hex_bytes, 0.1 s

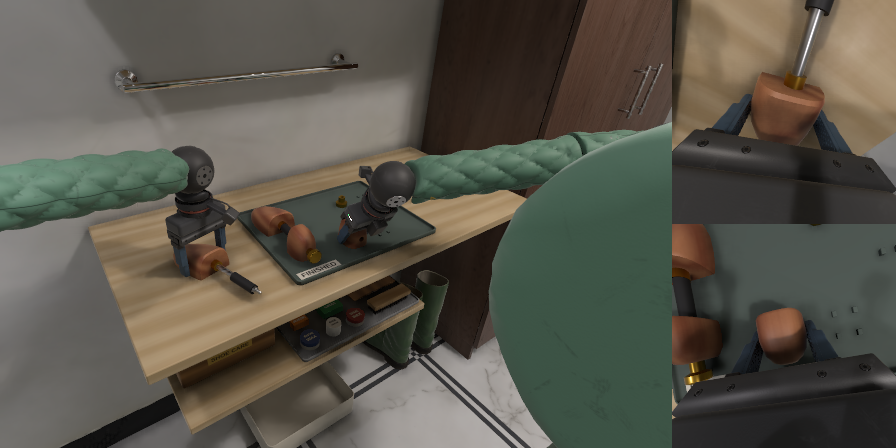R 63 521 807, -29 85 44, 83 0 56, 56. L -259 532 704, -1 100 1, -60 0 -80, 83. Base. Camera 546, 2 52 85, 100 -4 0

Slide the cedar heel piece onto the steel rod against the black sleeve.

8448037968008008008B18018007F9800800800558800800800
